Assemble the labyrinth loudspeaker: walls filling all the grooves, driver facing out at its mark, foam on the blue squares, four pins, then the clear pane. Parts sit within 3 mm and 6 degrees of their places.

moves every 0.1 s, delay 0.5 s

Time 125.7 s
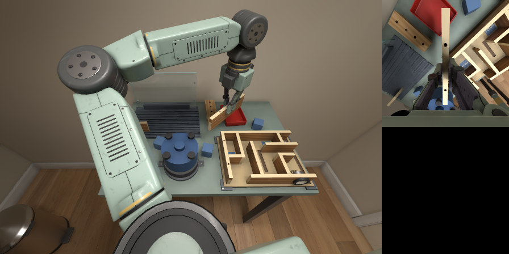C548 R544589353500600500577500436012e460541322 E486549

R555503477501483500500e550506510
R554505477501483499500e550508508
R554509477500483499500
R552511478500483499500
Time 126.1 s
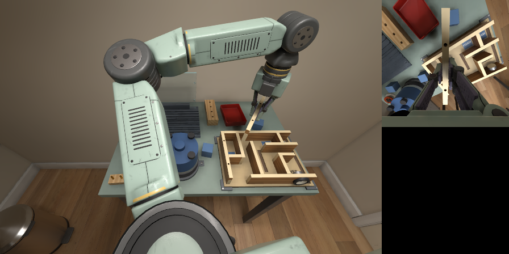C548 R566589344500600500590500456012e478541328 E486549

R549516479500484499500
R541522483501486500500
R527529489500489499500
R514533495500492499500
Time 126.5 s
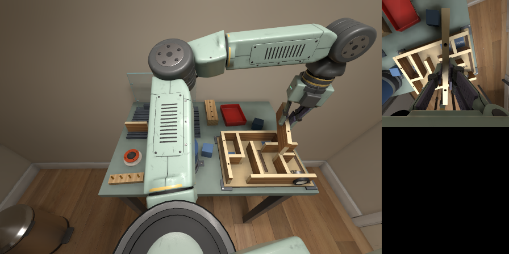C548 R585591336499600500597501476012e499542331 E486549

R504536499
R501533500
R500526500
R500515500
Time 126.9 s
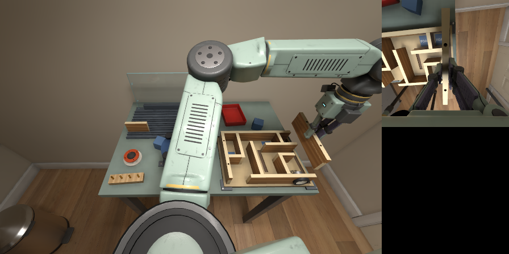C548 R605598328499600500600501497012e516544330 E486549

R499507500
hold
hold
hold
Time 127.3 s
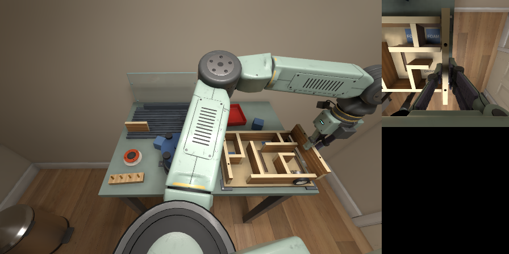C548 R607612327500600500600500502012e517549332 E486549

hold
hold
hold
R499505500
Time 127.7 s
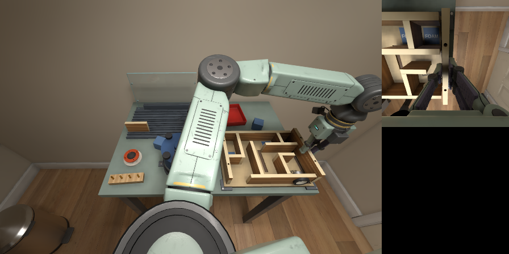C548 R607615327500600500600500502012e516550332 E486549

R497509501
R497509501
R499505500
R499502500
hold
R498500500
R498500500
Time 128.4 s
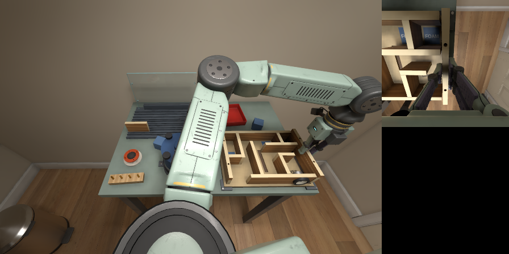C548 R606617327500600500600500502012e516551333 E486549

R498501500
R499502500
R500503500
R500503500
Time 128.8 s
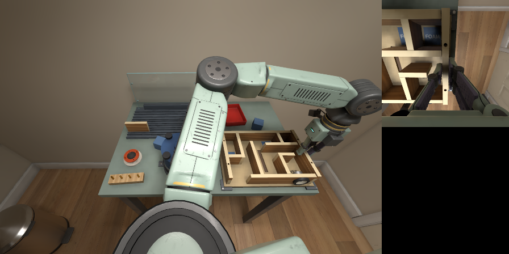C548 R605618327500600500600500502012e515552333 E486549

R500502500
hold
hold
R500501500500500500510
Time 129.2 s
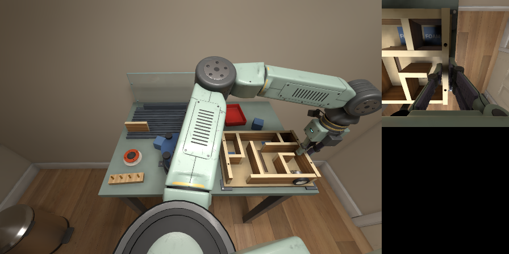C548 R605619327501600500600499502012e515552333 E486549

R500501500500500500505
hold
hold
R500496500
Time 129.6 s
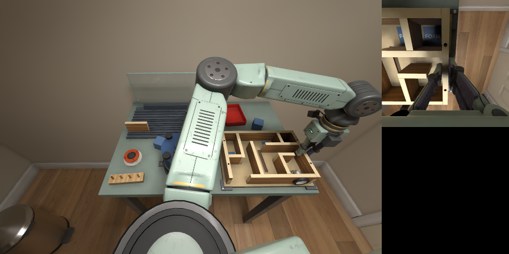C548 R605619327500600500600500502012e515552333 E486549

R500490500
R499480501500499500500
R498470501500497500500
R488465503500494500500
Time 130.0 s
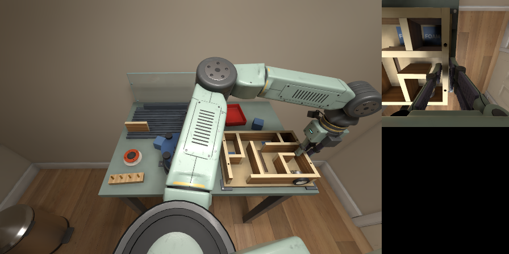C548 R605620327500600500600500502017e515552333 E486549

R474469505500491500500e474493502
R459474509500488500500e460502506
R450481512500486500500e452500504
R445486513500485501500
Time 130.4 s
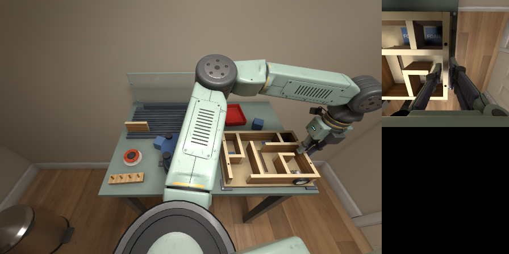C548 R605612327500600500600500504017e514548332 E486549

R444490512500485501500
R443493512499485501500
R442495513499485500500
R442495513499485500500
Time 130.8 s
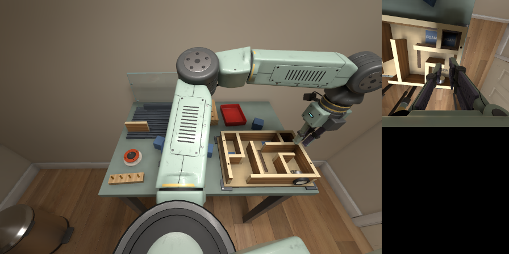C548 R587600331501600501597499522017e499546333 E486549

R442496513500484501500e447501482
R443496513500485501500
R442496513499485501500
R441496513499485501500
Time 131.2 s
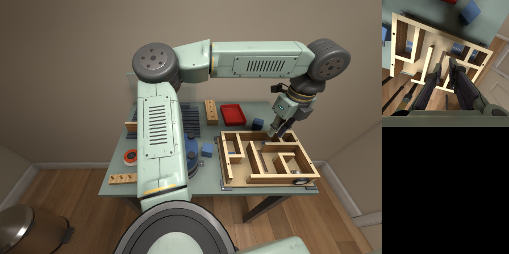C548 R564597336501600501590499543017e477543329 E486549

R442496512500485501500
R442497513500485500500
R443497513500485500500e462506470
R442498513500485501500e466507470
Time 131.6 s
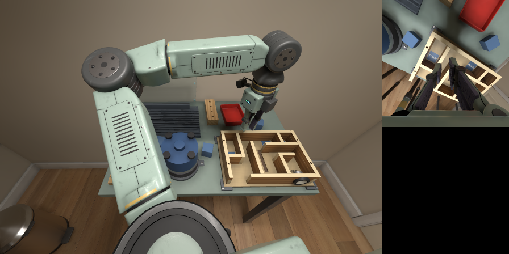C548 R543595340501600501581499559017e455543320 E486549

R442499513500485501500
R443500513499485501500
R442500513500484500500
R442502513500485500500e480498467
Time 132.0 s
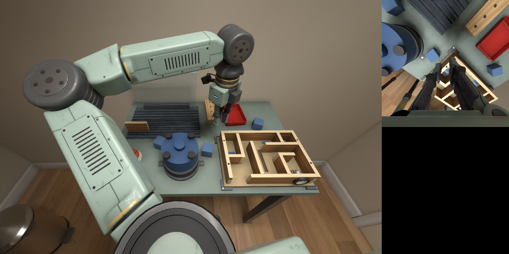C548 R520594345501600501567499575017e438545307 E486549

R443503513500485501500e483497469
R443503513500485501500e486501474
R443505513500485501500e486506477
R443508512500485500500
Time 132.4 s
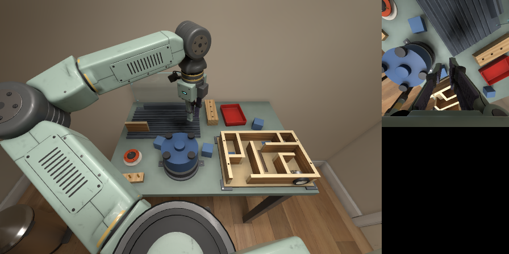C548 R496594350501600500549499587017e426547294 E486549

R442510512500485501500
R445513512500486501500
R448516512500486501500
R457521510500487500500
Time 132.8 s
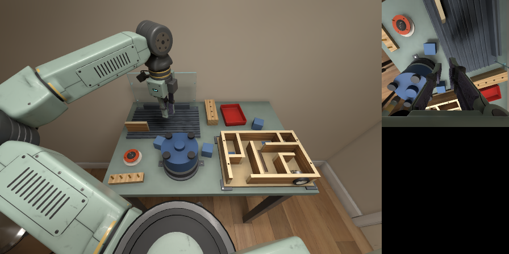C548 R472595355501600500529500596017e419548282 E486549

R468525507501488501500
R483524504501492501500
R493519502
R499511501
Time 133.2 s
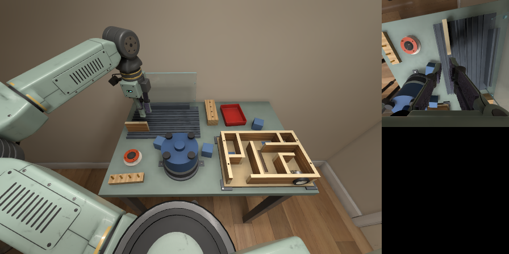C548 R449600359501600500509500600017e416551276 E486549

hold
R501501499500500500500
hold
R500500500
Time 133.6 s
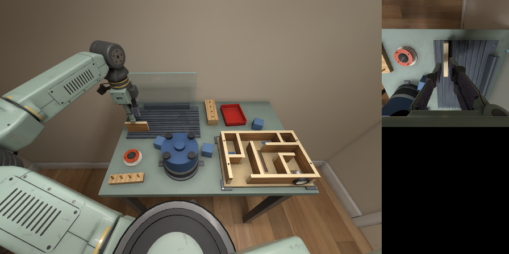C548 R440610361500600500497500600017e414556275 E486549

hold
hold
hold
R500502500
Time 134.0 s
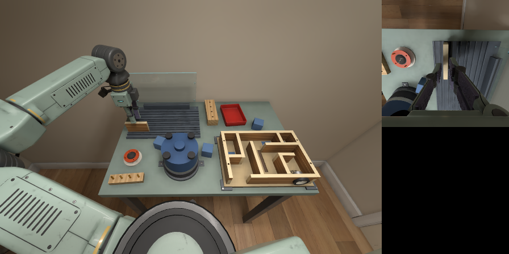C548 R440611361500600500497500600017e414556274 E486549

R500504501
R500508501
R500511500
R500515500
R500517500
R500515500e498511500
R500510500
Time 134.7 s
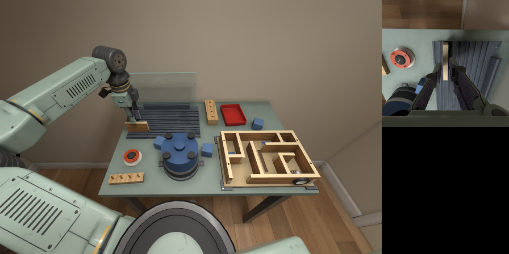C548 R440613361500600500497500600017e414557275 E486549

hold
R500501500
R500500500500500500483
hold
